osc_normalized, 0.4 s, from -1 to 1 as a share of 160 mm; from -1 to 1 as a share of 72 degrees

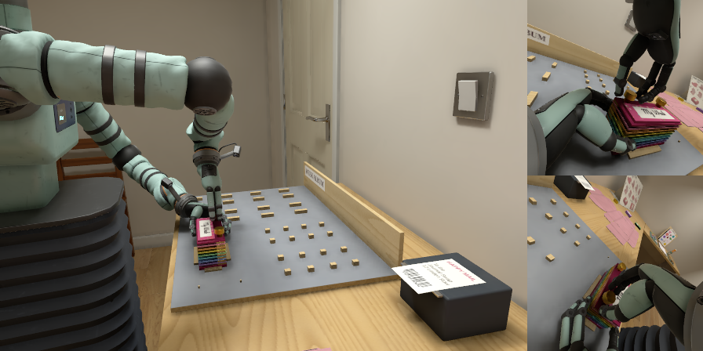R 379 -83 93, 0 0 -100, -17 -99 0, 30, tips 13 18 105, 20 60 106, 5 60 105. L 362 -72 45, -11 -93 -34, -99 11 1, 58, tips 13 -4 104, 18 -74 105, 3 -74 105. Base. Camera 271 -861 392, 27 92 -27, 96 -29 -4

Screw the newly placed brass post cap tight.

[0.001, 0.003, 0.003, 0.000, -0.005, -0.010, 0.52, 0.000, 0.035, 0.000, 0.000, -0.035, 0.000, 0.000, -0.036, 0.000, 0.000, 0.000, 0.000, 0.000, 0.000, 0.000, -0.42, 0.000, 0.000, 0.000, 0.000, 0.000, 0.000, 0.000, 0.000, 0.000, 0.000, 0.000, 0.000]
